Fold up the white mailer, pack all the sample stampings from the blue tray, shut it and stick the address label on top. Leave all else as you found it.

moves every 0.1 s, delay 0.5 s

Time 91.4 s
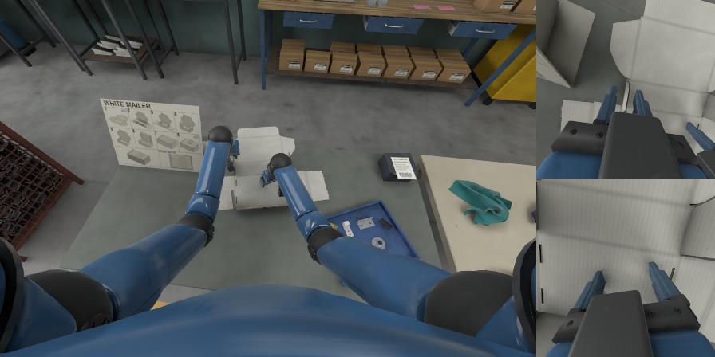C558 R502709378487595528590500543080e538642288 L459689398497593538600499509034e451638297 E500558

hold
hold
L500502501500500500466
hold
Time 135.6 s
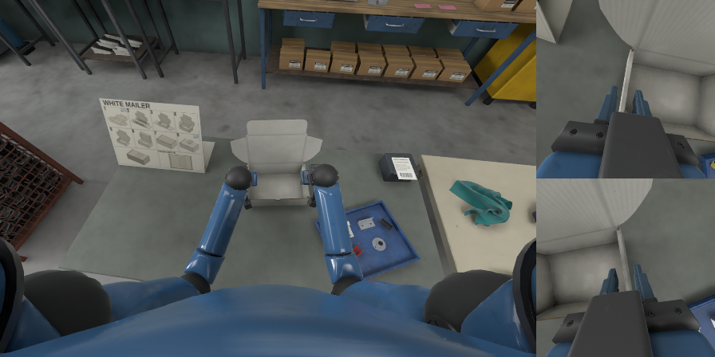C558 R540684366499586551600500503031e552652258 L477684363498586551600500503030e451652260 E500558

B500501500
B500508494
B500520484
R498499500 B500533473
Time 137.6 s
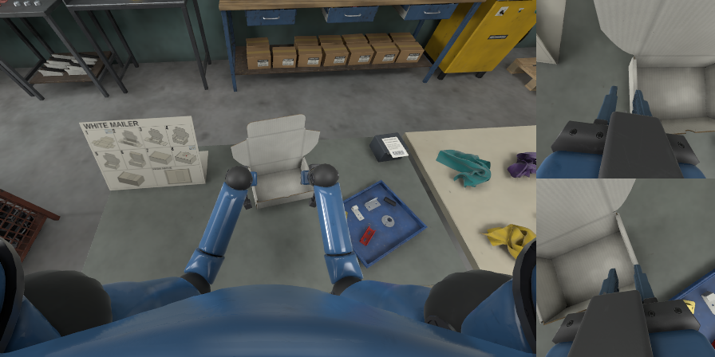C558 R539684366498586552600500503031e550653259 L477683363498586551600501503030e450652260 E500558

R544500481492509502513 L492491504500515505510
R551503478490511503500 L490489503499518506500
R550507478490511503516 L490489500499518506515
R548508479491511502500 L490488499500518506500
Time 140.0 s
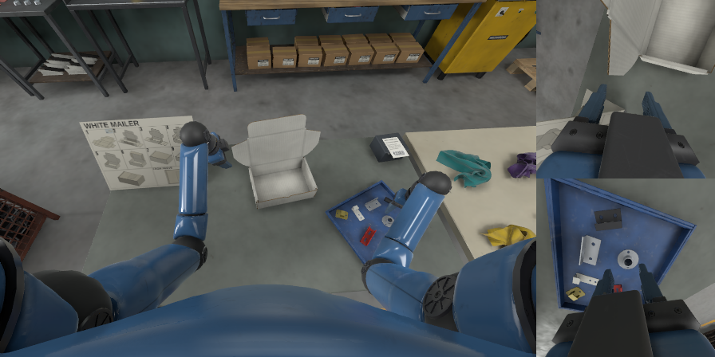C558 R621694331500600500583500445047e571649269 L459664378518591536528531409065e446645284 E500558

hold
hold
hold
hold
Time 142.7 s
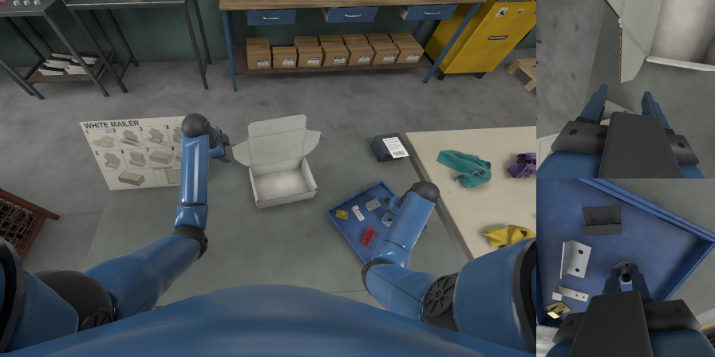C558 R622708330500600500587500450023e571649268 L459664382518592535521531407062e447643289 E500558

R447487512502508501500
R447488511501509501500
R448488511502509501500
R448488511502509501500
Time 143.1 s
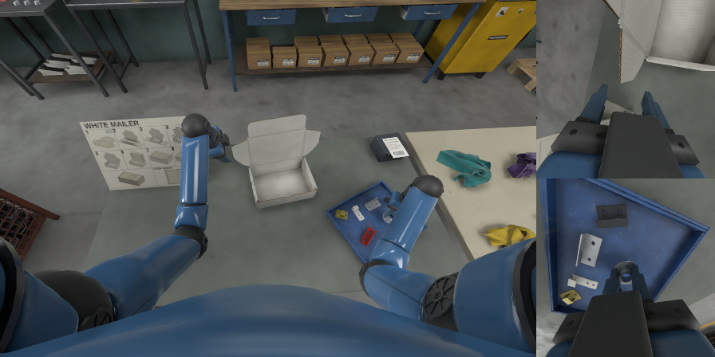C558 R616699331500600501585500447023e569650267 L459664382518592535521531407062e446643289 E500558

R448488512502509501500
R448488512501509501500
R447488512501509501500
R447489512502509501500
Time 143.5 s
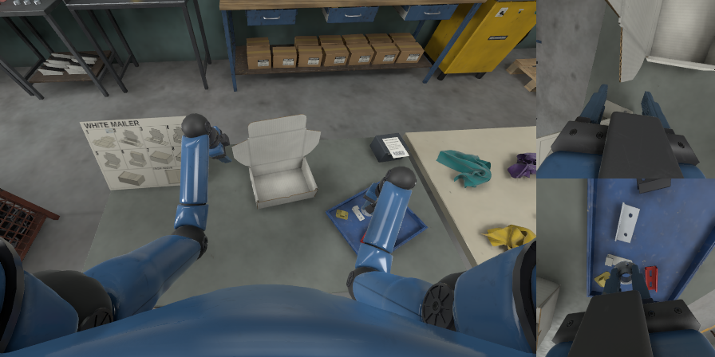C558 R594693336500600503577502437023e562651264 L459664382518592535522531407062e447643289 E500558

R447491512502510501500
R446494512501511502500
R446497512500511503500
R446498512500512503500
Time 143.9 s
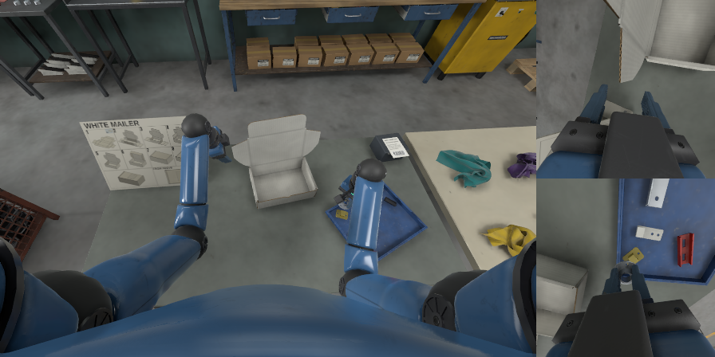C558 R571688341500600505568504427023e557652263 L459664382518592535521531407062e447643289 E500558

R446498512500512502500
R447500511499511501500
R449502511498510501500
R451504511497509501500
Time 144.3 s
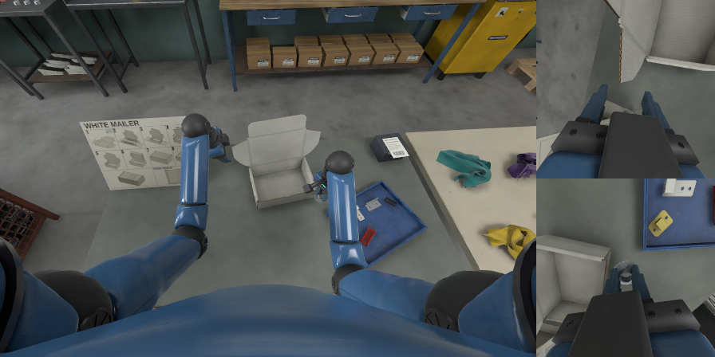C558 R548684346500600507556506417023e552651267 L459664382518592535521531407062e447643289 E500558

R452504511497509500500
R451504511497509500500
R455504510498508500500
R472502506499505500500
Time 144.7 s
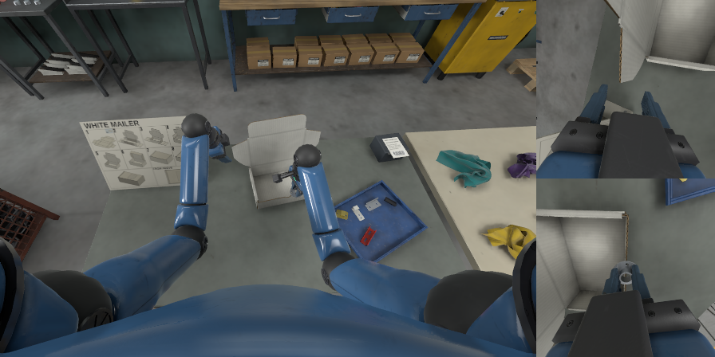C558 R525684351499600506541506409023e546649274 L459664382518592535521531407062e447643289 E500558

R490500502500502501500
hold
hold
hold
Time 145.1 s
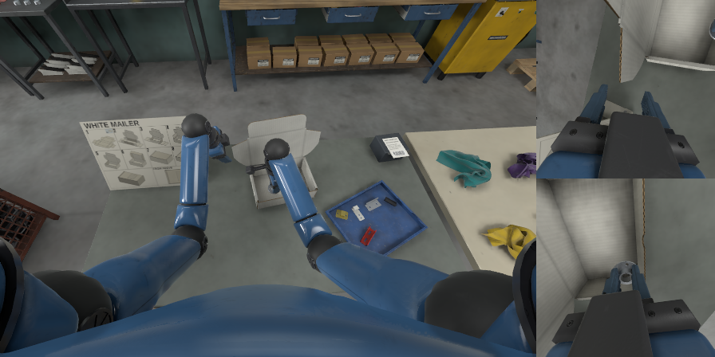C558 R503686356500600501528501404023e536643284 L459664382518592535521531407062e447643289 E500558

hold
R502521500
R503542499
R503545499
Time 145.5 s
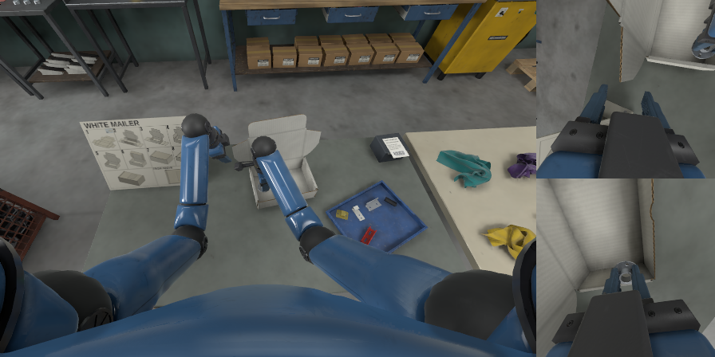C558 R496687358500600500523500403023e532641287 L459664382518592535522531407062e447643289 E500558

R501537500
R500525499
R500513499500500500515
R500506500500500500510
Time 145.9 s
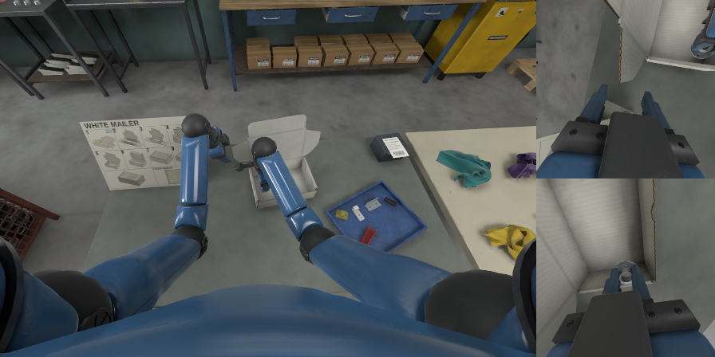C558 R496690358500600500523500403023e533641287 L459664382518592535522531407062e447643289 E500558

R500502500
R500500500
hold
R500500500
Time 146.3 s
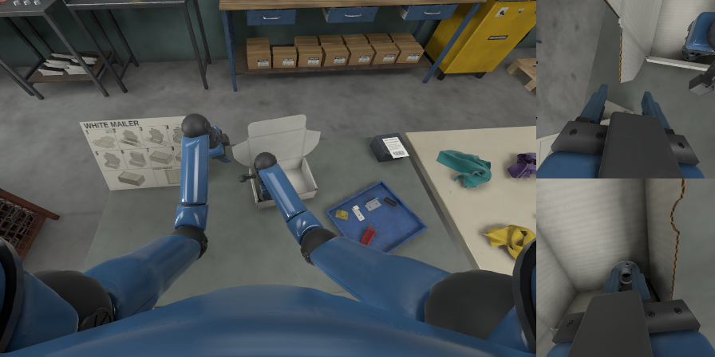C558 R497707357500600500523500403023e533641286 L459664382518592535521531407062e447643288 E500558

hold
hold
hold
R500476500
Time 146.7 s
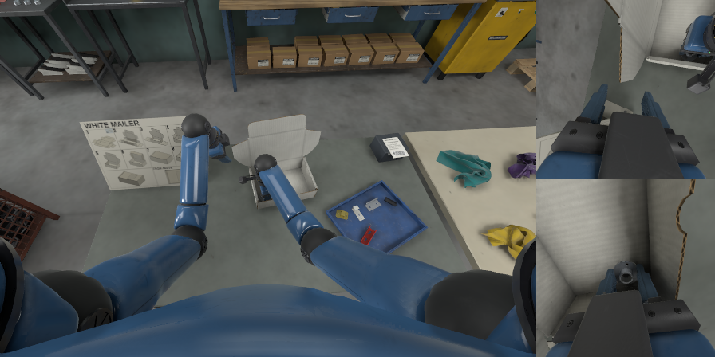C558 R497709357500600500523500403038e533641287 L459664382518592535522531407062e447643289 E500558

R500453500
R502447499
R507452496500499500500
R523469489502496500500
R541487482503493501500
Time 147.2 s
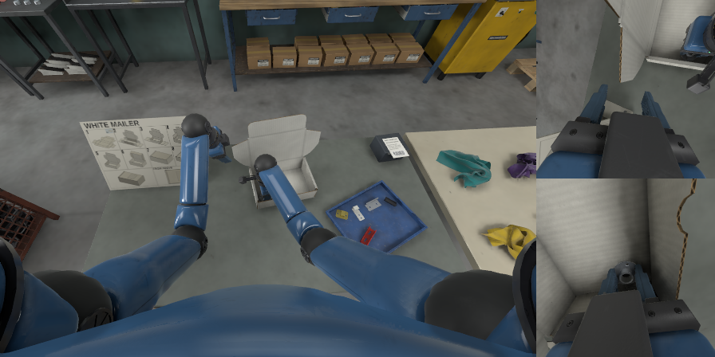C558 R497708357500600500523500403033e533641287 L459664382518592535522531407062e447643289 E500558

R550495479504491501500
R551496478504491500509
R551500477502491499500
R550504478500491499517
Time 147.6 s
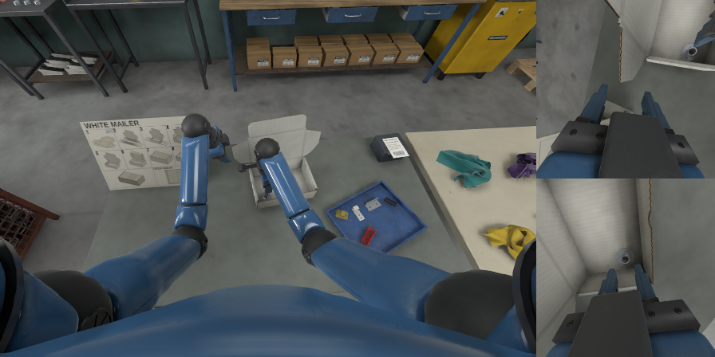C558 R499686357499600501525502403033e534642286 L459664382518592535521531407062e447643289 E500558

R550505478500491498500
R551505478500491498500
R551507478499490498500
R550508478498491498500
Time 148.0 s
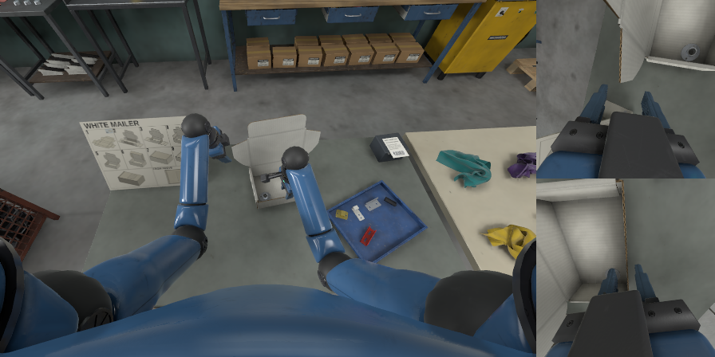C558 R520684348498600507537507407033e544649273 L459664382518592535521531407062e446643289 E500558

R550509478498491499500
R550509478498491499500
R550508479498491498500
R549508479498491498500
